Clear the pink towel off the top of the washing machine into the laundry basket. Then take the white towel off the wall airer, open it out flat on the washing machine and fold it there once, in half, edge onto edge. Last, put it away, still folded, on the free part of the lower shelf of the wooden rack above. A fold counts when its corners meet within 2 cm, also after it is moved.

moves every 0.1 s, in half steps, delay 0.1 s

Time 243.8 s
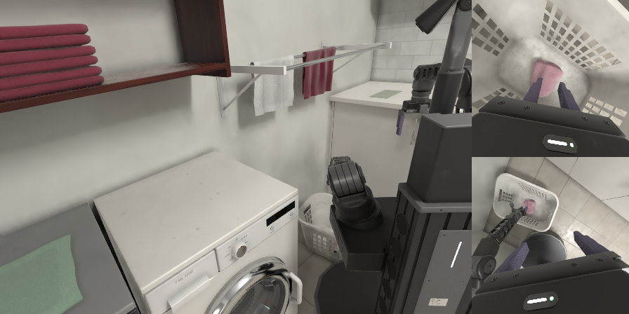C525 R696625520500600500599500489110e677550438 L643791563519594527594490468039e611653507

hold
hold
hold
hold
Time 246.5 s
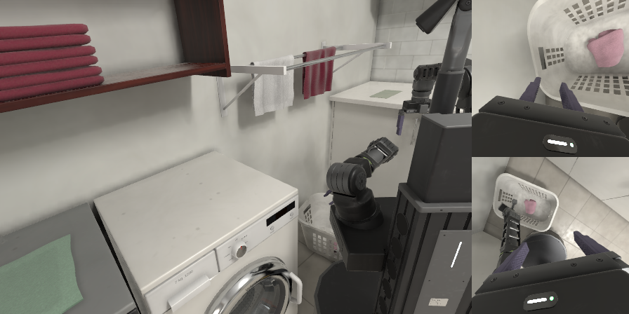C525 R696625520500600500599500489110e677550438 L619746571456581539530554422048e646627489

L445448512494516531500
L445448512494516531500
L445448512494516533500
L445448512494516533500
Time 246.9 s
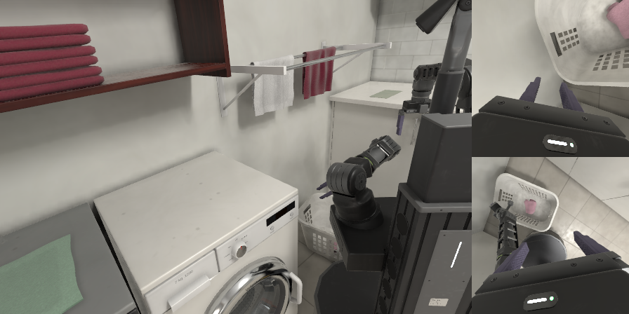C525 R696625520500600500599500489110e677550438 L607735574443571542506554416048e647625487

L445448512494516531500
L445448512494516531500
L446446513493514532500e511512486
L448446512493514532500e511514486
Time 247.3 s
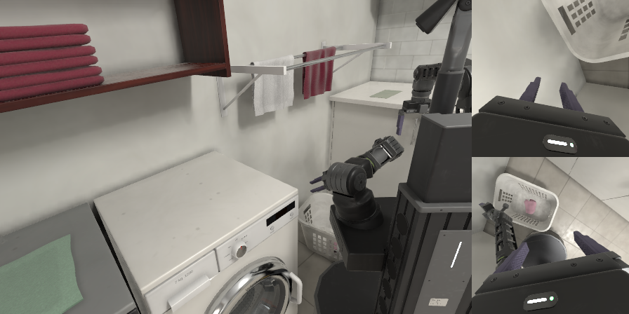C525 R696625520500600500599500489110e677550438 L593722577432556546480547414048e650626484

L452442511493514532500e508508491
L456436513493512532500e506502492
L461432509491508533500e503498497
L465428508489506534500
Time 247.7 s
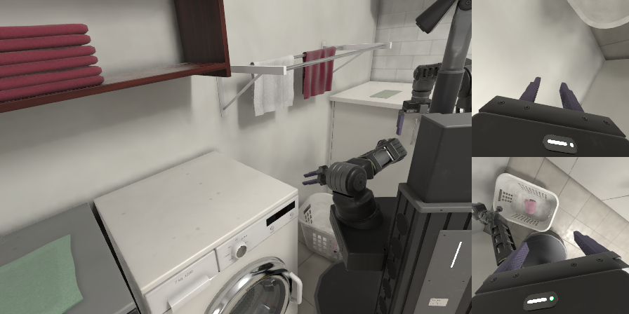C525 R696625520500600500599500489110e677550438 L585710580425544550464536414048e651626483

L469424510487506534500
L469424510487504534500
L469422510488504533500
L469422510488504533500
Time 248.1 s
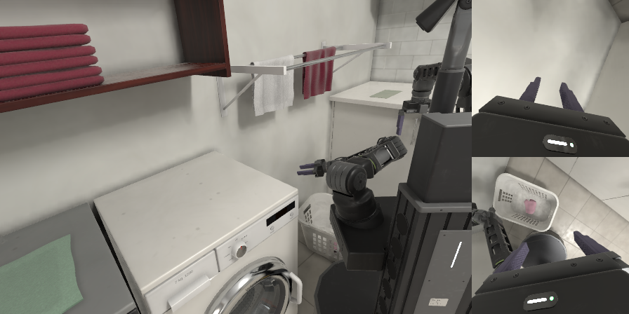C525 R696625520500600500599500489110e677549438 L577691582417526549453513413048e651623483

L471422508489504534500
L471424508489504534500
L472424510487506534500
L472422510487506534500e505510493
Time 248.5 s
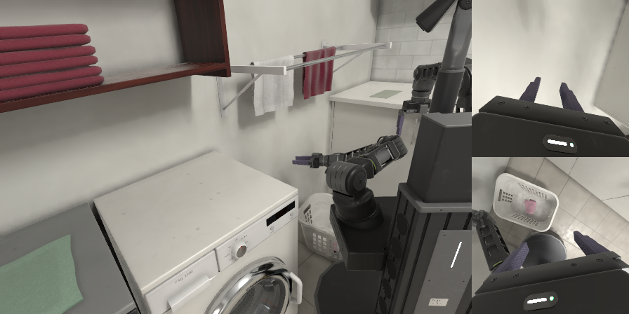C525 R696625520500600500599500489110e677549438 L571676584414511550449495414048e651623482

L472424510488504533500
L474424509489504534500
L474422509489504534500
L479422509488502533500
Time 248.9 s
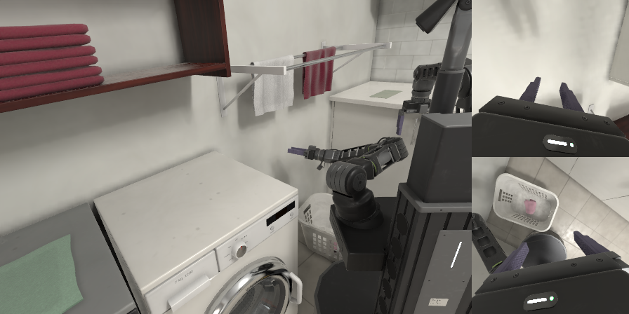C525 R696625520500600500599500489110e677550438 L565659587415494553450473418048e652624481

L488422505490498532500
L497422500493494532500
L509422495495486532500
L518420493498482530500e493502511
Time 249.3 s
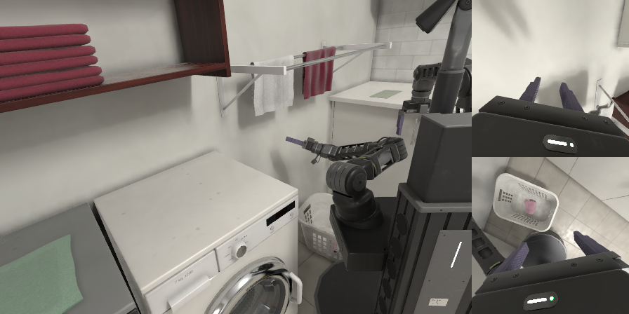C525 R696625520500600500599500489110e677550438 L563642588417477551462455419048e652624482

L524420491498480530500e493504511
L525422490500478531500
L526422491501478530500
L526422491498480530500
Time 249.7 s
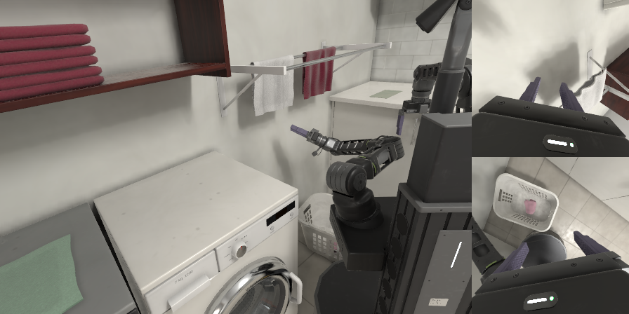C525 R696625520500600500599500489110e677550438 L569624586417458538487448415048e650624484

L526420491498480530500
L528422490501480530500
L526428491500482528500
L522440492499484524500
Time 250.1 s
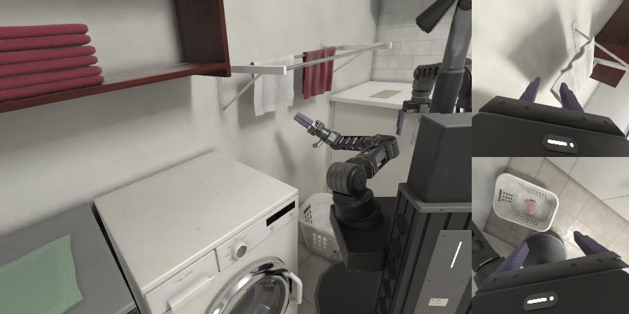C525 R696625520500600500599500489110e677550438 L576605584425439525515447416048e647624488

L516456495500488516500
L509472495500492510500
hold
L499496498500500503500
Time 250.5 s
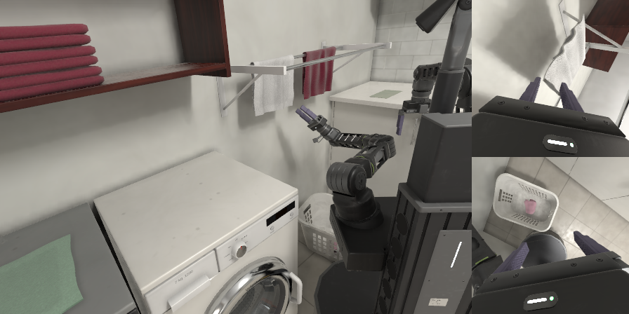C525 R696625520500600500599500489110e677550438 L579599584429433520525449418048e646624490

hold
hold
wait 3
L499500496
hold
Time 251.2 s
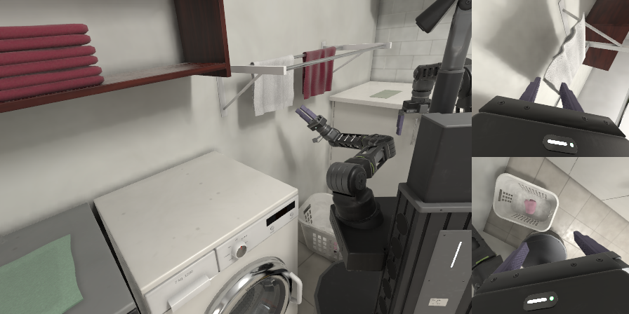C525 R696625520500600500599500489110e677550438 L578599584429432521525449418048e646624490

hold
L499498498
hold
L497496500502500499500
L493494501500500497500
L487490503501502494500
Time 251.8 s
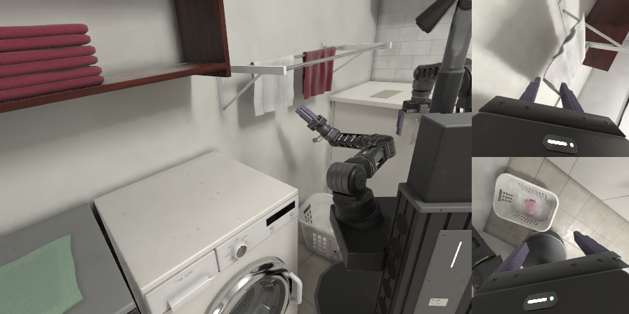C525 R696625520500600500599500489110e677550438 L578598584429433520524449418048e645624490

L482484507504504492500
L478478511502502490500
L473476512501502492500
L471474508502502493500
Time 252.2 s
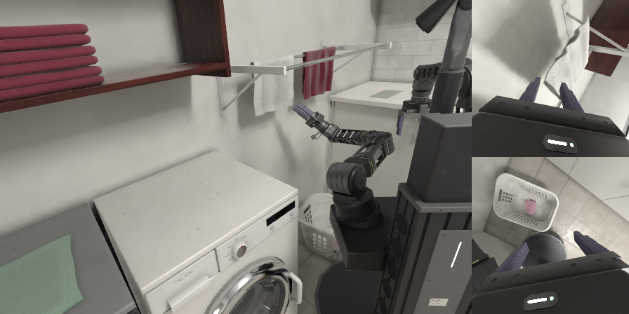C525 R696625520500600500599500489110e677550438 L573594586425437521520449416048e644619491

L471474506502502496500
L473474504
L474476503e492496506
L475478505e492500506
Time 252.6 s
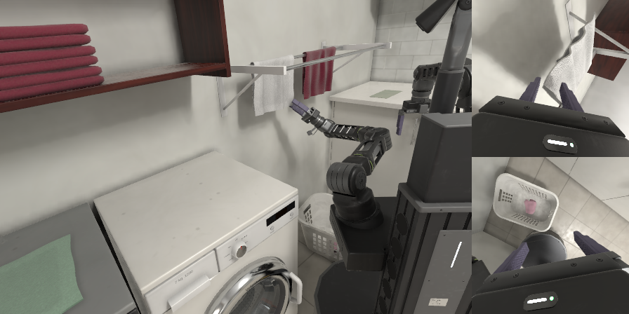C525 R696625520500600500599500489110e677550438 L568590588424439521518449416048e642617493

L478482502
L483486501
L490488500
L494492499
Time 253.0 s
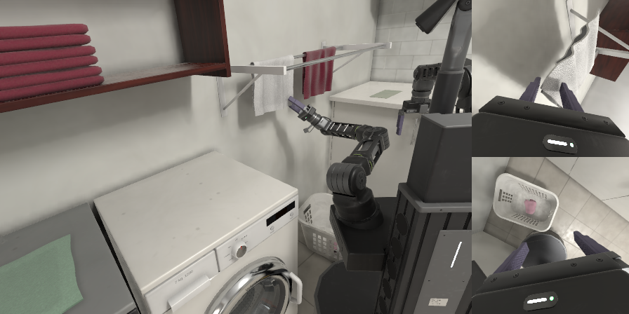C525 R696625520500600500599500489110e677550438 L563586588424439521518449416048e640616494

hold
hold
hold
L500502503500500500490
L498504504500500500490
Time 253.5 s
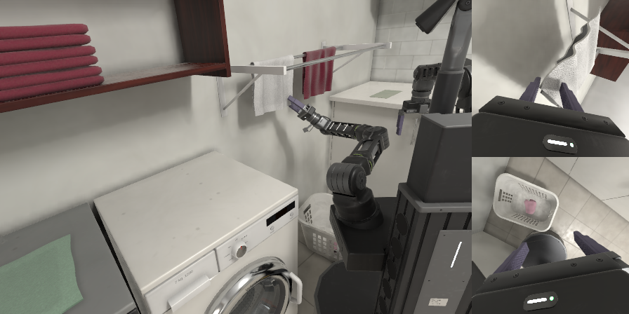C525 R696625520500600500599500489110e677550438 L563586589424439521518449416048e640616494

L497504505500500500490
L497502505
L498504507500500500490
L499504506500500500490
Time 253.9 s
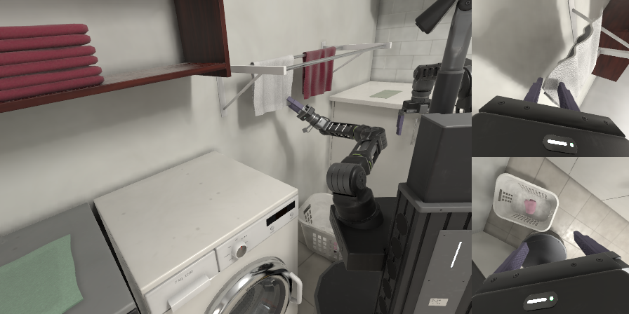C525 R696625520500600500599500489110e677550438 L563587590424439521518449416038e639616496

L498502504500500500490
L497502505500500500490
L497502503500500500490
L499500498502500499490
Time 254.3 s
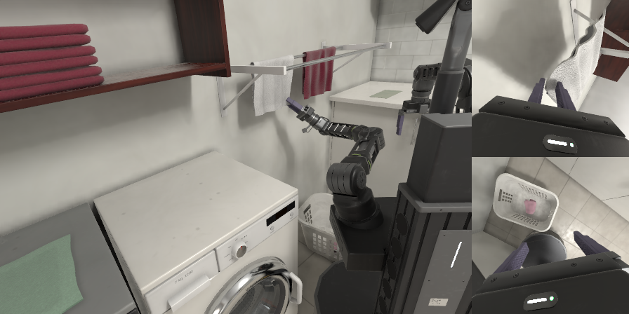C525 R696625520500600500599500489110e677550438 L562588592424439521518449416028e637617497

L500498497502500499490
L499498498500500500491
L499498498500500500493
hold
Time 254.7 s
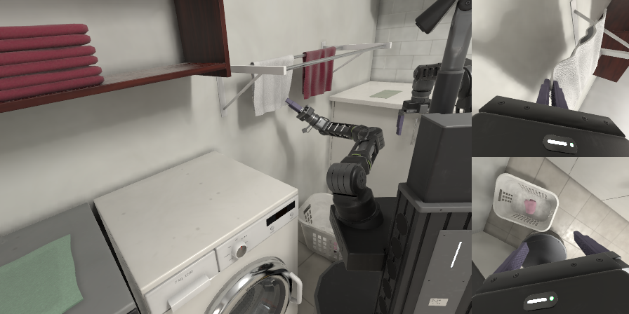C525 R696625520500600500599500489110e677550438 L562588592424439521518449416005e637617497

hold
hold
hold
hold
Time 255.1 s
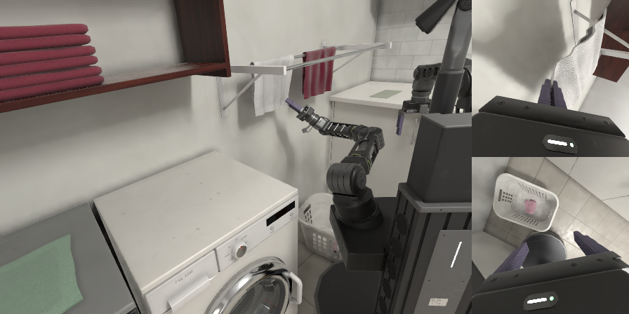C525 R696625520500600500599500489110e677550438 L562588592424439521518449416005e637617497

hold
hold
hold
hold
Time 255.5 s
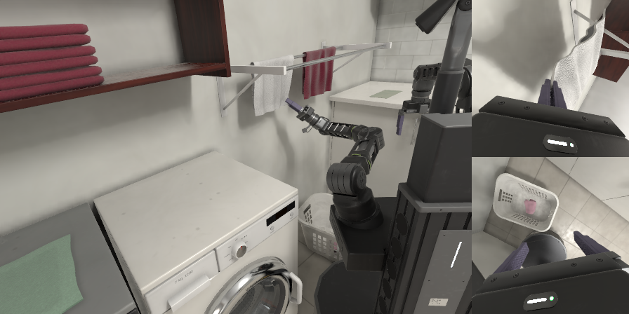C525 R696625520500600500599500489110e677550438 L562588592424439521518449416005e637617497

hold
hold
hold
hold
L506498485509508498500
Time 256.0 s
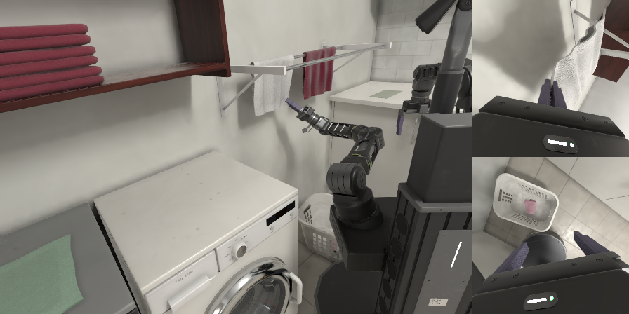C525 R696625520500600500599500489110e677550438 L562588592424439521518449416005e637617497

L511496473517514496500
L516494463523518494500
L517496460529524492500
L510498474541534487500
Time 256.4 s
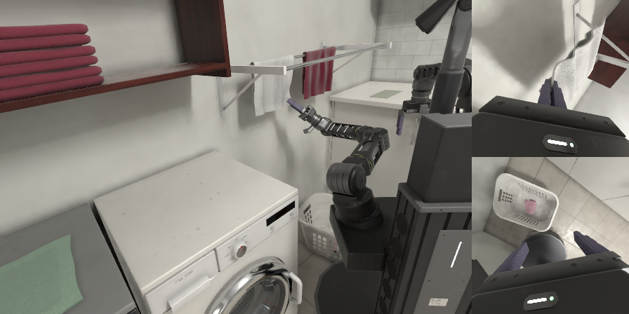C525 R696625520500600500599500489110e677550438 L565587587424439521508459409005e642617493

L502498490554542484500
L499498498566550482500
L499500498573558482500
L500500497574560480500e503532500
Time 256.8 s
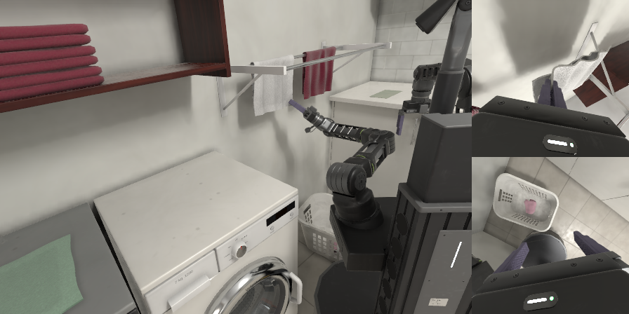C525 R696625520500600500599500489110e677550438 L566587584424439521475498403004e645620490

L499498498575560478500
L499498498573558479500
L499498498570554481500e498514501
L499500498561548483500
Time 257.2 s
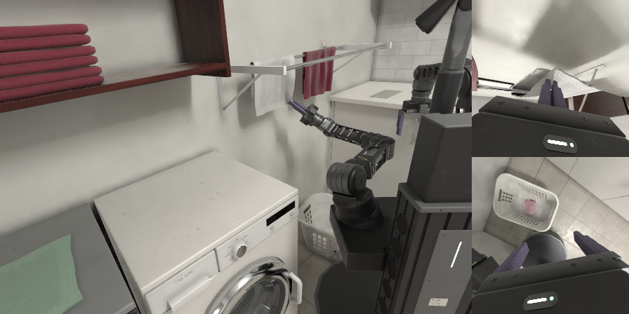C525 R696625520500600500599500489110e677550438 L566587584424438521441552439004e645626490

L499500496548538486500
L501500494527522488500
L501500492508508488500
L501504486499502483500
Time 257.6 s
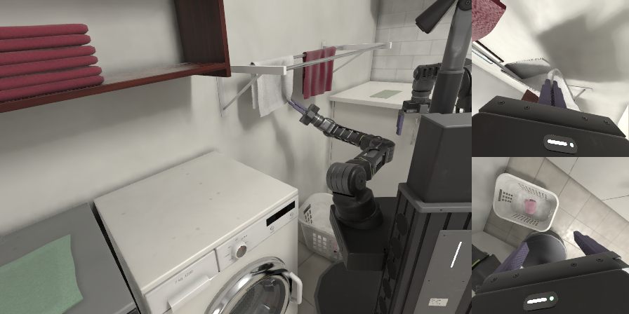C525 R696625520500600500599500489110e677550438 L566587584423439521436574479004e646628490

L502506480495502475500
L501508476493502469500
L503510475493502467500
L505512475494502464500
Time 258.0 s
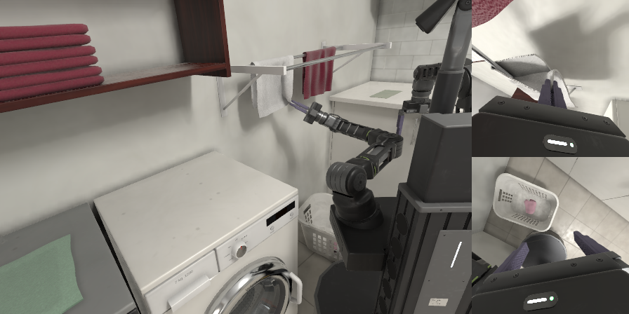C525 R696625520500600500599500489110e677550438 L567589580413457524452585478004e651615481

L507512474494502464500
L504512471496502464500
L502516470496502464500
L500524469499498464500
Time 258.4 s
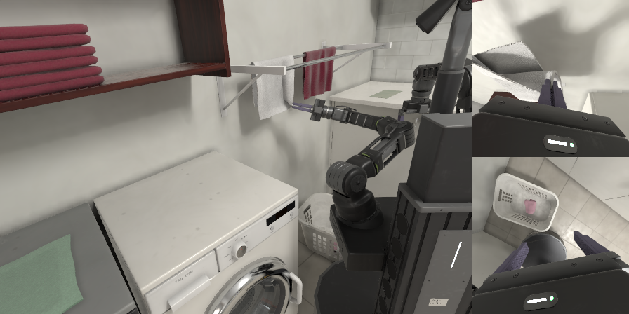C525 R696625520500600500599500489110e677550438 L568592575406480527473593476004e652603474

L499530467502496465500
L494534464505492465500
L492540462506490467500
L492542462508490465500
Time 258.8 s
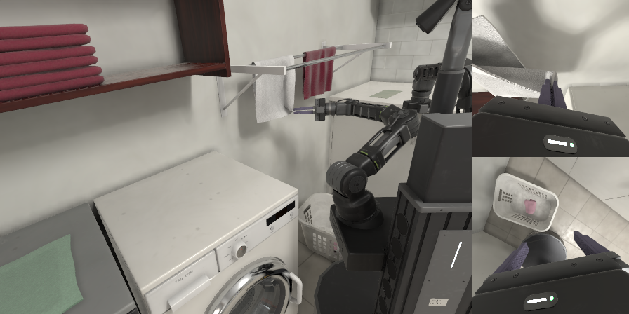C525 R696625520500600500599500489110e677550438 L568599568403505524499597476004e650591468

L492540462508490465500
L492538462509490467500
L491538466510490468500
L483532467512486470500
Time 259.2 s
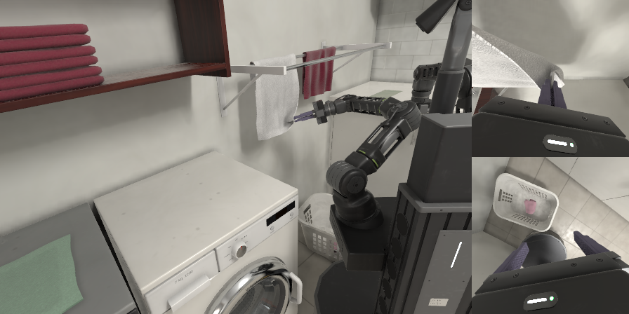C525 R696625520500600500599500489110e677550438 L567608560406528519525595483004e646582464

L476524471513482474500
L470518473516478479500
L465514477519476482500
L464512478519474482500
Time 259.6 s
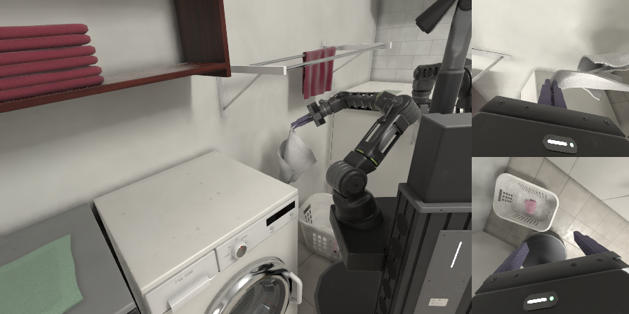C525 R696625520500600500599500489110e677550438 L562614553411545511545589498004e641577464

L464510478519474482500
L464512478519476482500
L464512478520474484500
L465512479520474484500
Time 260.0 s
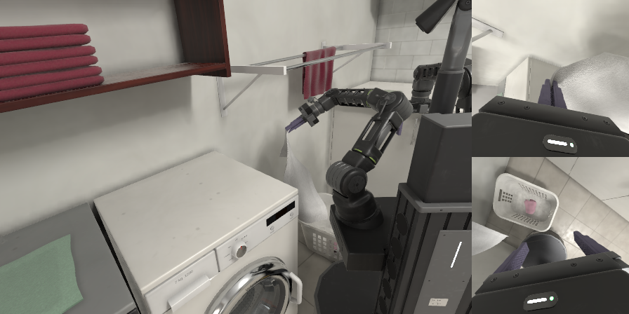C525 R696625520500600500599500489110e677550438 L554617549417556501555581520004e637574467

L465512479519476482500
L467512478519476482500
L465512479519474485500
L466512481519474485500
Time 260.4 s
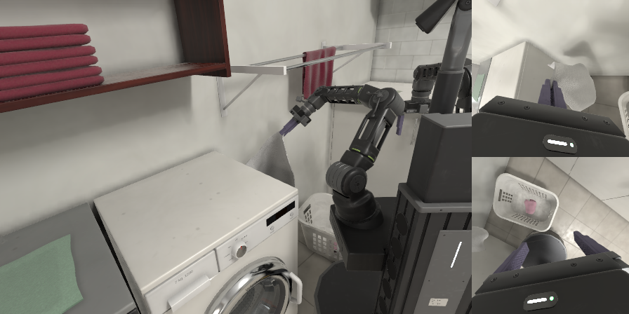C525 R696625520500600500599500489110e677550438 L546620544426567495559568543004e631570470

L466512481519476482500
L467512478519476482500
L466512481520476484500e474490509
L468510483520476484500
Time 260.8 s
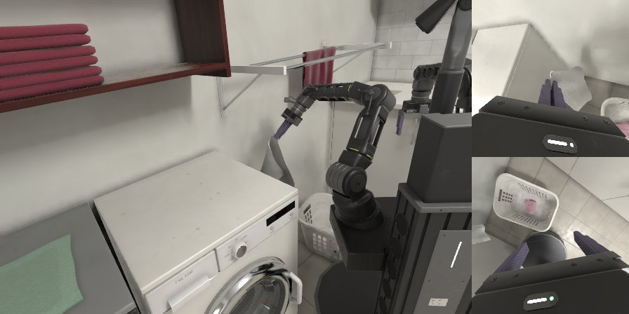C525 R696625520500600500599500489110e677550438 L538624540438578492556551566004e623567473

L468510483519474482500
L466510481519474482500
L468510483519476485500
L472510484517478486500
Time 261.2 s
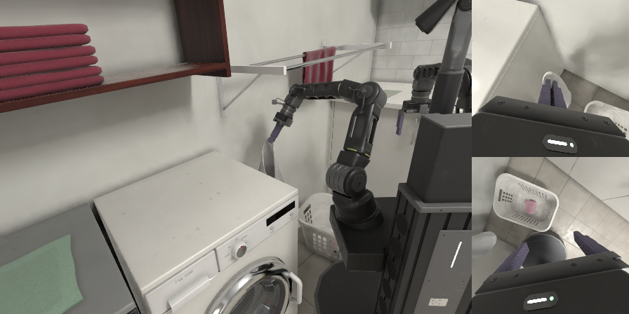C525 R696625520500600500599500489110e677550438 L530627536451587493547533582004e615563474

L476508486515482487500
L481504490511486491500
L489502493506492495500
L496500495503496497500
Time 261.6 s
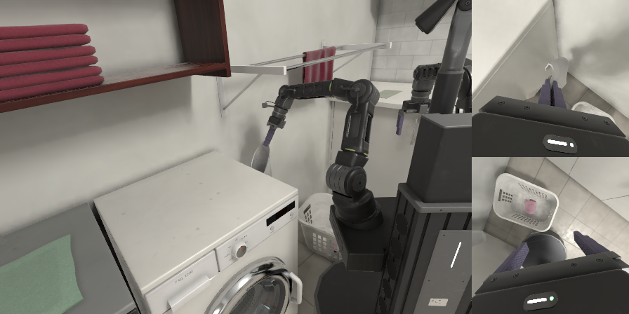C525 R696625520500600500599500489110e677550438 L526629534459591496538521590004e611562474

hold
hold
hold
hold
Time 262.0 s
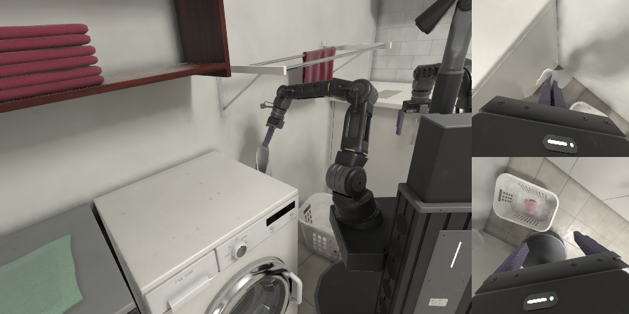C525 R696625520500600500599500489110e677550438 L525629534460592496537520591004e610561474

hold
L502498499
hold
hold
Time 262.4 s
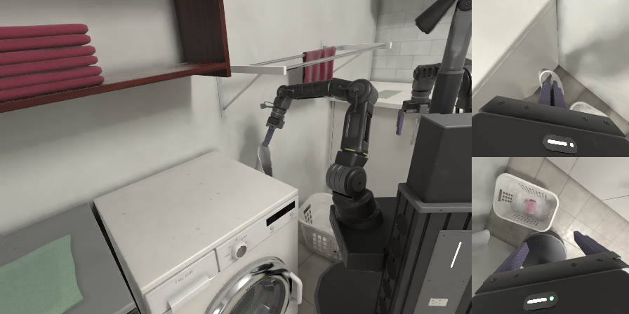C525 R696625520500600500599500489110e677550438 L525629534460591496537520591004e610561474

L502498499
hold
hold
hold
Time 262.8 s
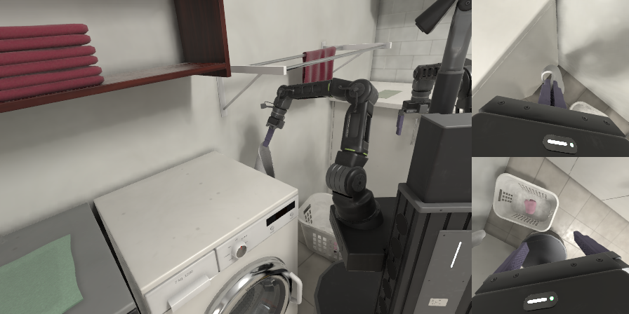C525 R696625520500600500599500489110e677550438 L526629534460591496537520591004e610561474

hold
hold
hold
hold
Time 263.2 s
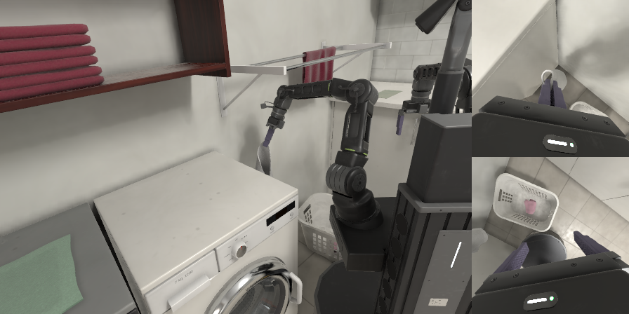C525 R696625520500600500599500489110e677550438 L526629534460591496537520591004e610561474

hold
hold
hold
hold
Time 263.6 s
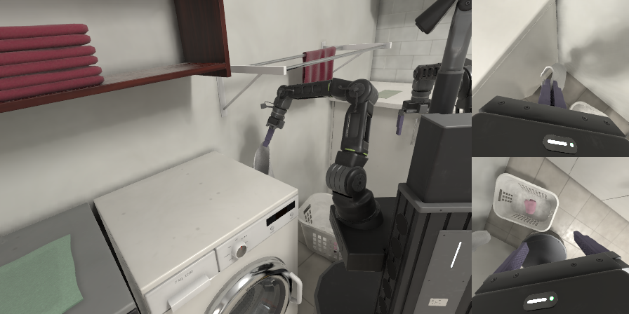C525 R696625520500600500599500489110e677550438 L526629534460591496537520591004e610561474

hold
hold
hold
hold
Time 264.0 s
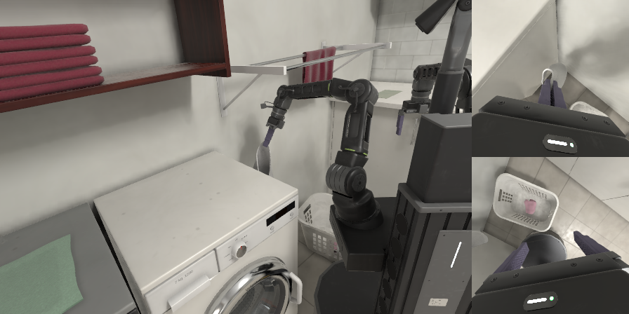C525 R696625520500600500599500489110e677550438 L526629534460591496537520591004e610561474

hold
hold
hold
hold
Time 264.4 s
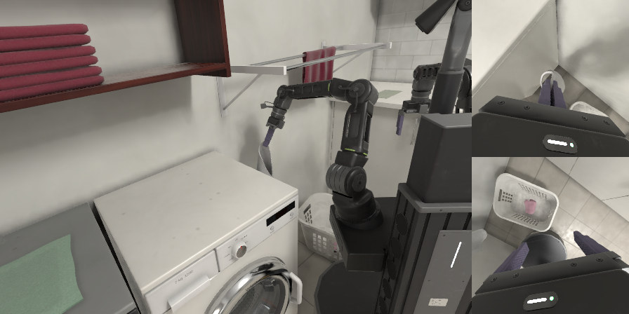C525 R696625520500600500599500489110e677550438 L526629534460591496537520591004e610561474

hold
hold
hold
hold
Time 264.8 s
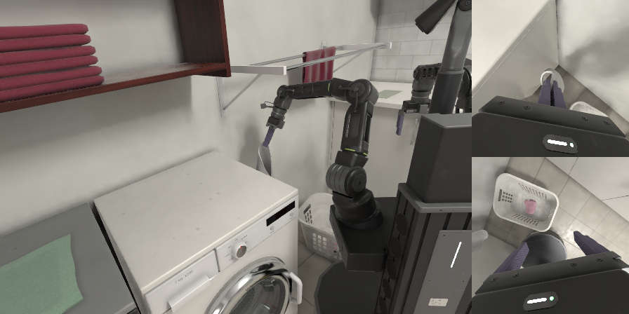C525 R696625520500600500599500489110e677550438 L526629534460591496537520591004e610561474

hold
hold
hold
hold
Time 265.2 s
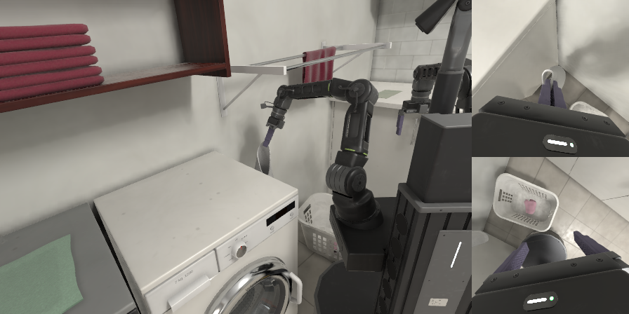C525 R696625520500600500599500489110e677550438 L526629534460591496537520591004e610561474

hold
hold
hold
hold
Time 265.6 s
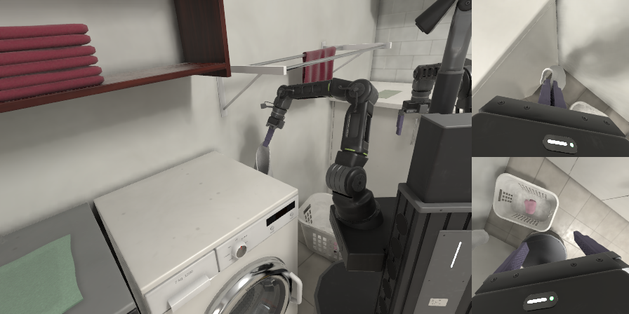C525 R696625520500600500599500489110e677550438 L526629534460591496537520591004e610561474

hold
hold
hold
hold
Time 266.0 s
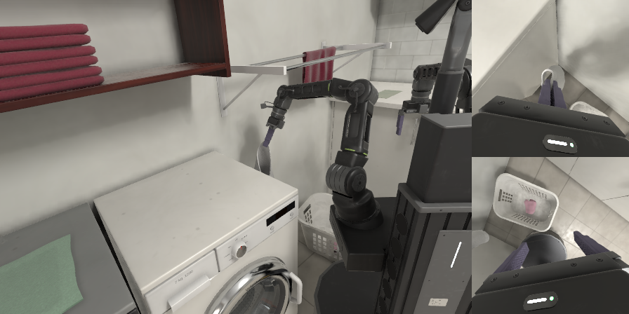C525 R696625520500600500599500489110e677550438 L526629534460591496537520591004e610561474

hold
hold
hold
hold
